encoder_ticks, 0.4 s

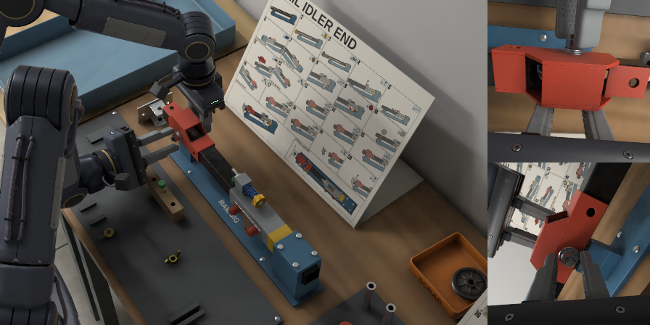R joints -55 70 -6 113 -126 81 45, 483 85 75, 99 1 -10, -9 -50 -86, 25. L joints -18 48 -3 75 -19 65 26, 556 85 83, 0 0 -100, 0 100 0, 28. Torso joints 506. Base. Camera 54 -800 1206, 36 52 -78, 82 -57 0
1423,2842,1982,3328,613,2974,2558,25,1840,2593,2016,2896,1829,2784,2341,28,506,0,0,2048

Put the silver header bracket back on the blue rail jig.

1460,2656,2105,3391,790,2832,2512,28,1865,2531,2057,2857,1813,2885,2155,68,506,0,0,2048
